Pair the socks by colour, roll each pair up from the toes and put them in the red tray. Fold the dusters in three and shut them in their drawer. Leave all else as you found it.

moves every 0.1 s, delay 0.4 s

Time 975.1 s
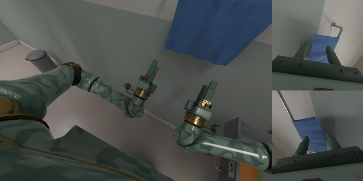C554 R568574308546453575524588540055e603575239 L519574338546453575475412460056e432574322 E526554

R514485511507500495500 L514487513507500495500
R513489513507500496500 L513490516507500496500
R511492516506500497500 L512492517506500497500
R510494518504500497500 L511495518504500497500e514495503
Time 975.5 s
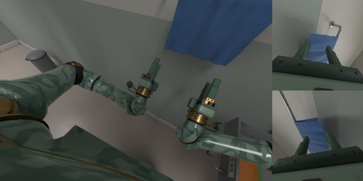C554 R572570310544447572527585546055e606571239 L523570340544446572472416454056e436573323 E526554

R511496519503500497500e497491510 L511496519503500498500
R511498519503500498500e496492510 L511497519503500498500
R509498517503500499500 L509498516503500499500
R507498513502500499496 L507499512502500499496
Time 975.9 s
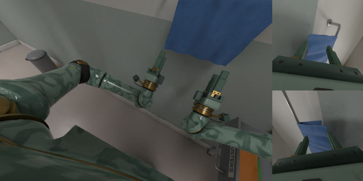C554 R577565316541438566532578553058e606568241 L528567347541437566467422447059e442571323 E526554

R504494507 L504495507
R501490502500500500490 L502490502500500500487
R500488499 L500488499
R499489498500500500488 L499489498500500500489
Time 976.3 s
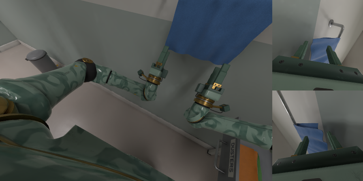C554 R582565323539433563535575557056e604566245 L533566354539433563465426443059e447570323 E526554

R499493497 L498492497
R498496496500500500486 L497496496500500500486
R497499494 L497499495
R496501494500500500491 L497501494500500500490
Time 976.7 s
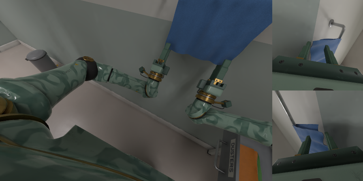C554 R583561325539433563535574557032e605563245 L534562356539433563465426443033e447568325 E526554

R497503495 L497503495
R498503497500500500495 L498504497500500500495
R499503499500500500495 L499503499
R500503500 L500502500
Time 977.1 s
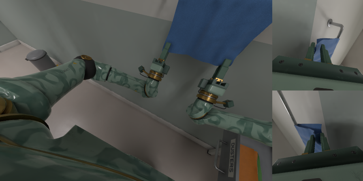C554 R582560323539433563535574557009e606564244 L533561354539433563465426443007e446568325 E526554

hold
R500500500
hold
hold
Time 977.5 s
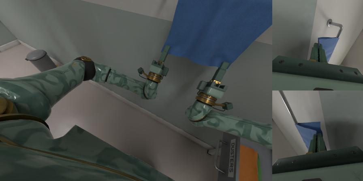C554 R581561322539433563535574557002e606565244 L532562353539433563465426443002e445569324 E526554

hold
hold
hold
hold
R500500499499499500497 L500498499499501501505
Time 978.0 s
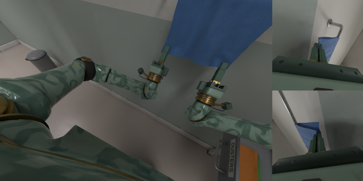C554 R581561322539433563535574557002e605565244 L532563353539433563465426443002e445569324 E526554

R499501499497499501500 L500496499498502502500
R499500498496499501500 L499496498497502502500
R499498498496499502505 L498497498496502503500
R500496498495498503500 L498497498495501504500
R500495498494498503500e507488498 L499496498494501504500
R499495498492498503500 L498495497493501504500e493488505
R499495498491498504500 L498495496493501505500
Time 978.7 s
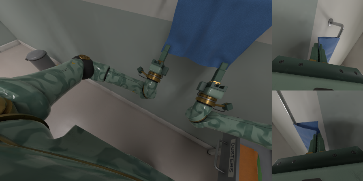C554 R581562322539437567533577554002e607563243 L532562353542436565466423446002e443567325 E526554

R499494497491498504500 L498494497492501506500
R499493497490498505500 L498493497491501506500
R499493497489498505500 L498492497490501507500
R498493497489498506500 L498492496489501507500
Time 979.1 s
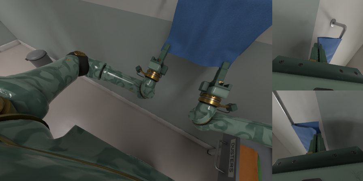C554 R581560321540446574527584547002e610558241 L531560352547445569470416454002e439563327 E526554

R499492497488498506500 L498492496489502507500
R499492497488499506500e507482496 L498492497489502507500
R499491497488499506500e507481496 L498492497489501508500
R499491497488499505500 L498491497488501508500
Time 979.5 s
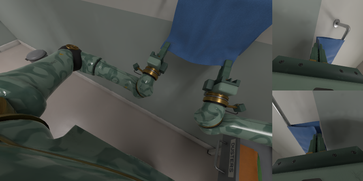C554 R580558320541460582519592535002e614553239 L530557351552460575478408467002e435558329 E526554

R499491497488499506500 L498491497488500508500e495482503
R498491497487500506500 L498491497489500507500
R499491498487500506500 L498491498489500507500
R499492498488500506500 L498491498489500508500
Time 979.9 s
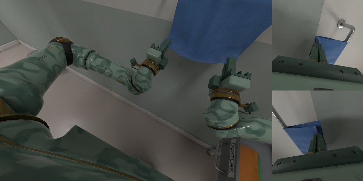C554 R580554319542479588510598519002e617545236 L530554349557479579488402482002e431551330 E526554

R499491498488501506500 L499491498489500508500
R499490497488501506500 L499490497489500508500
R499490497488501506500e501481500 L498490498488499507500
R499490497488500506500 L498490497488499507500
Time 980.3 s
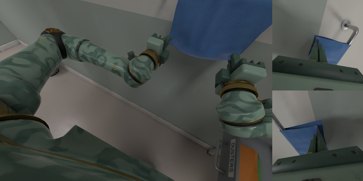C554 R579551318542499591501600501002e618540235 L529551349559499581499400499002e430545331 E526554

R499490497487500506500 L498491497488500508500e503477500
R499490497487501506500 L498490497489500508500
R498490497488501506500 L498490497489500508500
R498490496488500506500 L498490496488500508500
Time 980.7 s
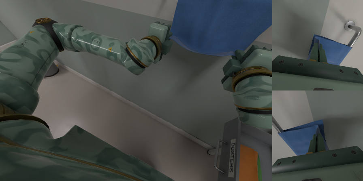C554 R578547317542518589491598484002e618533235 L528547348557518580510402515002e430538332 E526554

R498490496487500506500 L497490496488499508500
R498489495487501506500 L497489495488499508500
R497488495487501506500 L496488495488500508500
R497488494487500506500 L496488494488500507500
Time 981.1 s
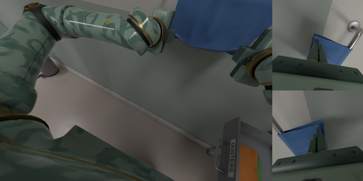C554 R578543316540537584482593467002e618525234 L528543347554537575521407531002e431528331 E526554

R497488493487500507500 L496488494488500507500
R497488492487501507500 L496488493488500508500
R496488492487501506500 L495488492488500508500
R495488491488501505500 L494488491489499508500
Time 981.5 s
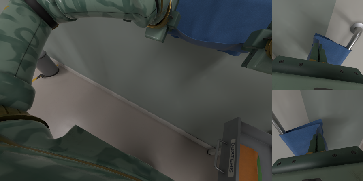C554 R577538314536556575474583451002e616517234 L526538345549556567531417546002e432520330 E526554

R493488489489501505500 L492487490490499507500
R493488487489501505500 L491488487490499507500
R490488483489500505500 L488487482490498507500
R486487478489500505500 L484487476490497506500
